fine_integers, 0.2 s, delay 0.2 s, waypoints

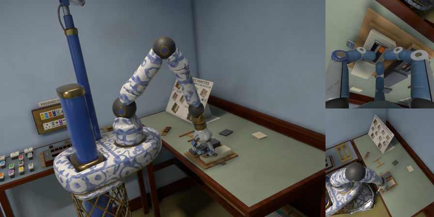R 374 -190 47, 16 -2 -99, 13 99 0, 19, tips 0 -18 133, 15 9 133, -15 9 132. Base. Camera -424 -1153 760, 48 81 -34, 83 -55 -13
37412,-19019,4665,1886,29780,-223,1916,0,-1776,13251,1548,862,13268,-1488,874,13241,0,0,0

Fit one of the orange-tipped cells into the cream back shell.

37453,-19994,4913,1934,31216,-70,1976,0,-1704,13259,1516,863,13277,-1506,867,13249,-42,0,-1
